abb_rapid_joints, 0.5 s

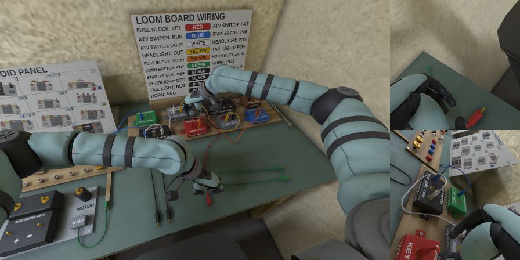R joints 73 57 -66 90 104 -58 -1, 569 -152 123, 9 -5 -99, 50 86 0, 13, tips 13 21 104, 13 57 105, 5 36 62. L joints 84 23 -86 107 98 -50 11, 274 -120 59, -12 4 -99, 21 98 1, 10, tips 14 -23 90, 14 -56 91, 5 -36 63. Torso joints 279. Base. Head -16 43. Camera 120 -25 545, 64 -20 -74, -27 -96 2
T_ROB_R: MoveAbsJ [73.0,57.1,-65.6,89.8,103.8,-58.0,-0.6], vmax, fine, tool0;
T_ROB_R: g_MoveTo 12.6;
T_ROB_R: Set_thumb [12.8,21.5,104.1];
T_ROB_R: Set_index [13.1,57.1,104.9];
T_ROB_R: Set_middle [4.8,36.4,62.3];
T_ROB_L: MoveAbsJ [83.9,23.1,-86.3,107.1,98.2,-49.6,10.9], vmax, fine, tool0;
T_ROB_L: g_MoveTo 10.3;
T_ROB_L: Set_thumb [14.1,-23.2,90.2];
T_ROB_L: Set_index [14.4,-55.9,91.5];
T_ROB_L: Set_middle [5.4,-36.5,62.7];
Set_torso [279.0];
Set_base [0.0,0.0,0.0];
Set_head [-16.0,43.0];

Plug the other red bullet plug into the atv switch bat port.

T_ROB_R: MoveAbsJ [72.9,57.1,-65.6,89.8,103.8,-58.0,-0.7], vmax, fine, tool0;
T_ROB_R: g_MoveTo 12.4;
T_ROB_R: Set_thumb [12.7,21.1,104.3];
T_ROB_R: Set_index [13.1,56.6,104.8];
T_ROB_R: Set_middle [4.7,36.5,62.0];
T_ROB_L: MoveAbsJ [81.8,20.9,-87.2,104.9,96.4,-48.1,11.4], vmax, fine, tool0;
T_ROB_L: g_MoveTo 10.2;
T_ROB_L: Set_thumb [14.1,-23.1,90.2];
T_ROB_L: Set_index [14.6,-55.8,92.3];
T_ROB_L: Set_middle [5.4,-36.5,63.1];
Set_head [-16.1,43.0];
